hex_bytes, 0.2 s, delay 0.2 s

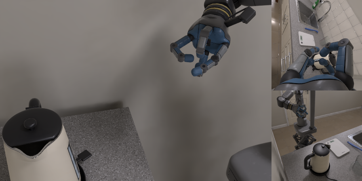R 114 330 492, -39 34 -85, -92 -5 40, 4, tips 0 1 122, 18 0 92, 0 18 93, -18 0 92. Camera 665, 0 61 79, 100 0 0

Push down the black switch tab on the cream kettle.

7BA86481978B7ED8B9F37800800800800800800800800800800800800
